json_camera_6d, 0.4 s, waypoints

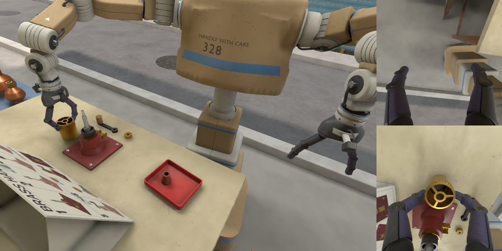R -460 -11 784, -6 79 61, 38 -55 75, 52, tips 0 -33 146, 0 35 146. L 364 102 580, -6 79 61, -94 -25 23, 126, tips 0 75 146, 0 -74 147. Base. Camera 1368, 6 -79 -61
{"right": {"position": [-0.460, -0.011, 0.784], "rotation": [-0.924, -0.279, 0.260, 0.376, -0.550, 0.746], "gripper": 0.052, "thumb": [0.000, -0.033, 0.146], "index": [0.000, 0.035, 0.146]}, "left": {"position": [0.364, 0.102, 0.580], "rotation": [-0.334, 0.562, -0.757, -0.940, -0.252, 0.228], "gripper": 0.126, "thumb": [0.000, 0.075, 0.146], "index": [0.000, -0.074, 0.147]}, "base": [0.000, 0.000, 0.000]}

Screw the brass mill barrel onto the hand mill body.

{"right": {"position": [-0.456, -0.036, 0.762], "rotation": [-0.956, -0.224, 0.189, 0.286, -0.574, 0.767], "gripper": 0.037, "thumb": [0.000, -0.011, 0.139], "index": [0.000, 0.001, 0.135]}, "left": {"position": [0.364, 0.102, 0.580], "rotation": [-0.334, 0.562, -0.757, -0.940, -0.252, 0.228], "gripper": 0.126, "thumb": [0.000, 0.075, 0.146], "index": [0.000, -0.074, 0.147]}, "base": [0.000, 0.000, 0.000]}
